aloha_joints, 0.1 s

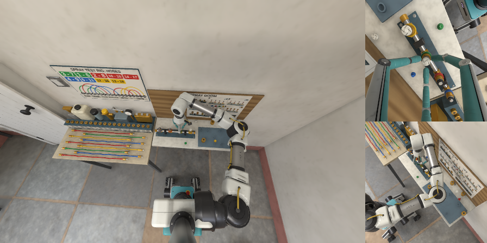R joints 90 21 -78 87 -96 99 129, 538 23 94, 0 0 -100, -45 89 0, 27, tips 0 -20 200, 18 10 200, -17 10 199. Torso joints 283. Base. Camera 125 -4 981, 47 1 -88, 1 -100 0
[1.568, 0.363, -1.368, 1.520, -1.675, 1.730, 2.243, 0.16, 0.000, -0.020, 0.200, 0.018, 0.010, 0.200, -0.017, 0.010, 0.199, 0.283, 0.000, 0.000, 0.000]

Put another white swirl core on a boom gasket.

[1.590, 0.359, -1.355, 1.515, -1.656, 1.752, 2.244, 0.16, 0.000, -0.020, 0.200, 0.018, 0.010, 0.200, -0.017, 0.010, 0.200, 0.283, 0.000, 0.000, 0.000]
